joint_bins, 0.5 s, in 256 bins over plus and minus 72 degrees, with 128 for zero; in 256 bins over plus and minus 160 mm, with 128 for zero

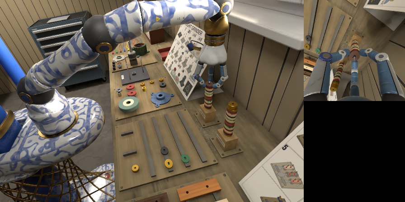R joints 23 57 39 43 -30 89 2, 661 -98 164, -3 3 -100, 100 0 -3, 28, tips 0 -22 146, 18 12 146, -19 12 146. Torso joints 518. Base. Camera 393 -598 532, 8 79 -61, 97 -21 -14

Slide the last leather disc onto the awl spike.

154 107 136 179 131 105 131 99 128 118 128 139 134 128 118 133 128 127 128 128 128
